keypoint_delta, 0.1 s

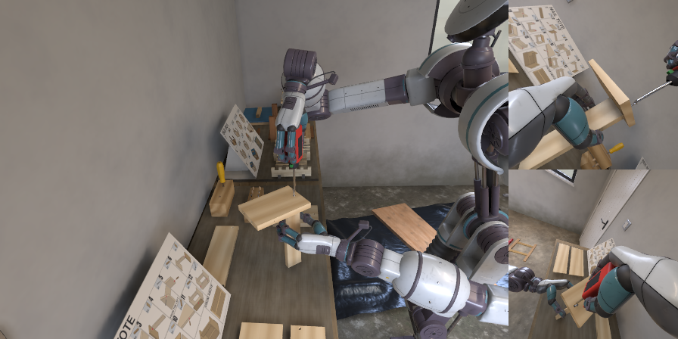R 75 435 845, 2 100 0, -51 1 -86, 36, tips 21 29 153, 30 84 154, 6 85 154. L 60 670 839, -46 -9 88, 88 5 46, 48, tips 22 -23 153, 30 -92 154, 6 -92 155. Base. Camera 1704, -5 49 87, 100 9 0

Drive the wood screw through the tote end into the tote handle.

R499500500493500487508500513t503538488i500472490m500486495 L500503500486501493512502506t499459487i499528492m500512497 B500500500
